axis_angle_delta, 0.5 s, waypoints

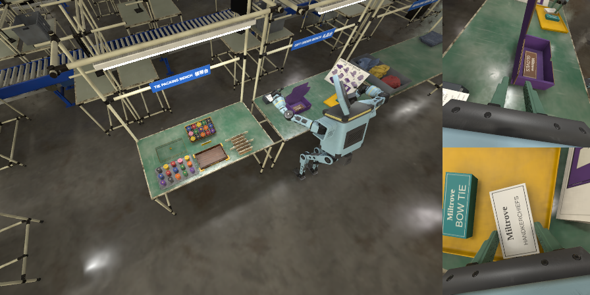R 401 -685 828, 30 19 -94, 50 -86 -1, 69. L 665 210 1006, -1 -77 -63, -100 0 2, 30. Base. Camera -491 1517 2548, 48 -19 -85, -43 -90 -4

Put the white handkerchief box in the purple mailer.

right position: 2.2 8.2 4.7; rotation: -0.02 -0.01 1.00 8.9; gripper: 6.7
left position: 0.0 0.0 0.0
base: 0.0 0.0 0.0
